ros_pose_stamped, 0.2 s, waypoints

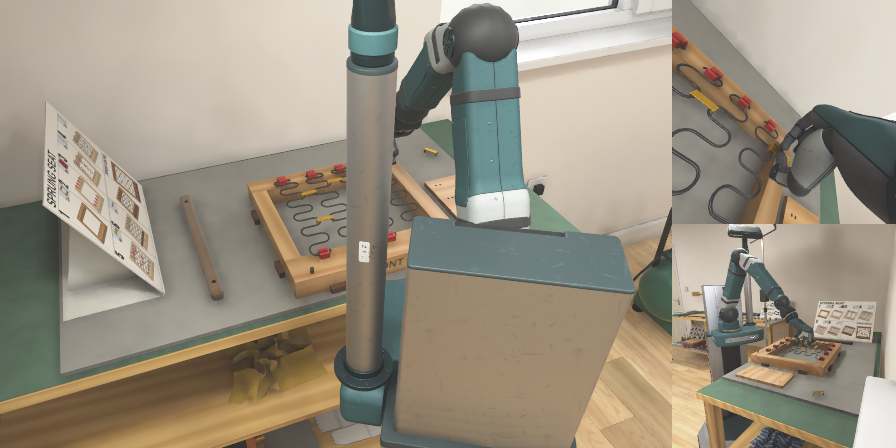R 565 212 111, 9 -5 -99, 88 47 5, 1, tips 18 34 107, 19 55 108, 7 44 68. Base. Camera -625 102 830, 78 15 -61, 19 -98 -1
pose: {position: {x: 0.5650, y: 0.2119, z: 0.1109}, orientation: {x: 0.517, y: 0.855, z: -0.001, w: 0.050}}
gripper: {position: 0.0008}
thumb: {thumb_x: 0.0177, thumb_y: 0.0337, thumb_z: 0.1067}
index: {index_x: 0.0186, index_y: 0.0554, index_z: 0.1081}
middle: {middle_x: 0.0066, middle_y: 0.0436, middle_z: 0.0685}
base: {forward: 0.0000, left: 0.0000, turn_left: 0.000}

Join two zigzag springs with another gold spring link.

pose: {position: {x: 0.5349, y: 0.2420, z: 0.0983}, orientation: {x: 0.490, y: 0.870, z: 0.001, w: 0.044}}
gripper: {position: 0.0000}
thumb: {thumb_x: 0.0176, thumb_y: 0.0348, thumb_z: 0.1058}
index: {index_x: 0.0187, index_y: 0.0529, index_z: 0.1064}
middle: {middle_x: 0.0065, middle_y: 0.0435, middle_z: 0.0691}
base: {forward: -0.0001, left: 0.0000, turn_left: 0.000}
